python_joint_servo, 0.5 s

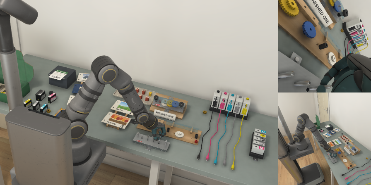R joints 46 23 2 130 10 -13 -36, 356 -299 39, -13 -27 -95, 91 -42 0, 0, tips 15 30 91, 16 44 92, 6 37 56. Torso joints 534. Base. Camera -894 -551 1166, 79 24 -56, 33 -94 7
arm.servo_j([0.801, 0.403, 0.030, 2.261, 0.172, -0.229, -0.625])
arm.gripper.move(0.000)
arm.move_thumb(0.015, 0.030, 0.091)
arm.move_index(0.016, 0.044, 0.092)
arm.move_middle(0.006, 0.037, 0.056)
torso.move(0.534)
base.move(0.000, 0.000, 0.000)

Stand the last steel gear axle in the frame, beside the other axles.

arm.servo_j([0.795, 0.422, 0.025, 2.263, 0.174, -0.254, -0.629])
arm.move_thumb(0.015, 0.033, 0.089)
arm.move_index(0.016, 0.041, 0.090)
